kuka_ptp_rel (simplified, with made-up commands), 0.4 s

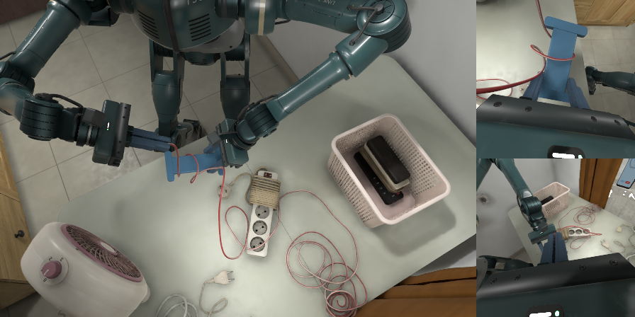R joints 80 27 -56 90 -65 67 -35, 474 40 327, -7 88 -47, 100 8 0, 2. L joints -56 132 39 122 -61 22 -29, 411 108 113, 16 -60 -79, -96 -27 1, 46. Torso joints 286. Camera 746 217 911, -40 -4 -92, -8 100 -1

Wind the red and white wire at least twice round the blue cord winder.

R: PTP_REL {A1 -0.89, A2 6.20, A3 -0.96, A4 14.08, A5 -0.51, A6 -5.11, A7 7.61}
R: GRIP(0.4)
L: PTP_REL {A1 -0.85, A2 -1.89, A3 -0.07, A4 -6.90, A5 2.34, A6 2.15, A7 -0.44}
L: GRIP(36.4)
